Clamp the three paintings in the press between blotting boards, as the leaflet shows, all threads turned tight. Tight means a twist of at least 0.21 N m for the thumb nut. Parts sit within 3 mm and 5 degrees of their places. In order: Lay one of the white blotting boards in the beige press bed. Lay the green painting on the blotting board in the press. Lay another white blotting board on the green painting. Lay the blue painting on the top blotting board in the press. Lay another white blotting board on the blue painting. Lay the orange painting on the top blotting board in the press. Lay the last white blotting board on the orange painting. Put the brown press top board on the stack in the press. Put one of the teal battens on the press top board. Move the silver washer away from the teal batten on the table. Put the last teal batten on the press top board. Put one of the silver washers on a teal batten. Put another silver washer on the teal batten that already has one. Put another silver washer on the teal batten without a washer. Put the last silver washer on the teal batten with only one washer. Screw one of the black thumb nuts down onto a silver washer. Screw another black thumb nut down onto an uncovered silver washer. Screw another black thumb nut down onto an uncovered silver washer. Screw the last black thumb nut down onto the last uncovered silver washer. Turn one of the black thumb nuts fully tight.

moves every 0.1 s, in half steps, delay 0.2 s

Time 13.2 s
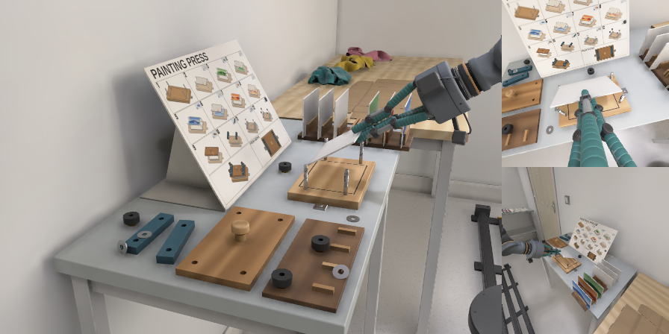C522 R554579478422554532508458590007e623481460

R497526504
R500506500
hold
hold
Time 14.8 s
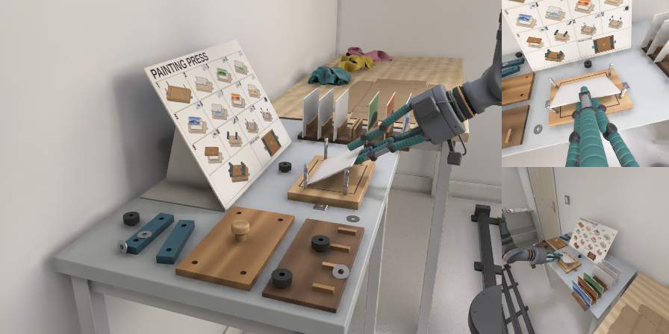C522 R554587480423555532507458590026e618487459

R500504500500500498500
R506518497497500490500
R513532494493500479500
R515534494489500474500
R515530496491500477500
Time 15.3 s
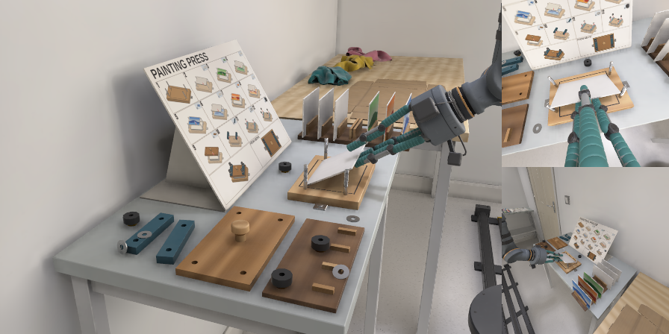C522 R555588479424558531506458591026e618487460

R519518497494500485500
R523506491497500494500
R524498489
R517494492
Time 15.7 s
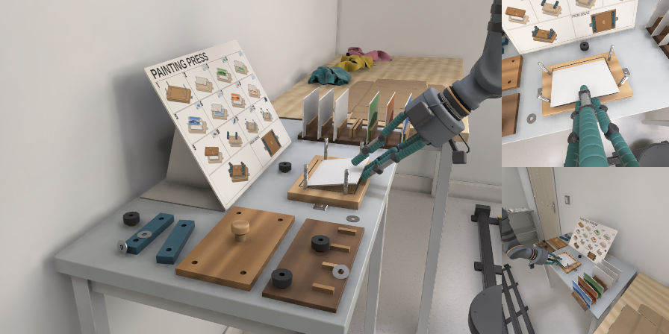C522 R559594478435571527500464593026e618484462

R508494497
hold
hold
hold
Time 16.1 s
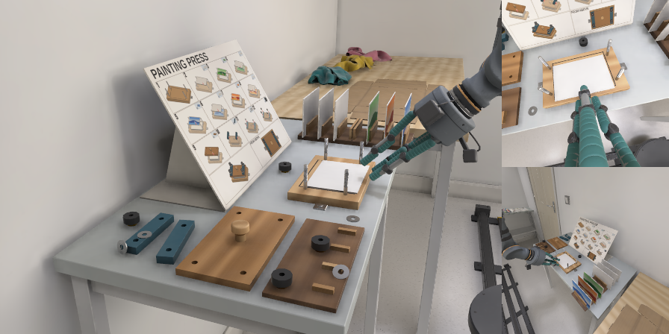C522 R562593477435571527499464593026e620483461

R500500500500500500524
hold
hold
hold
hold
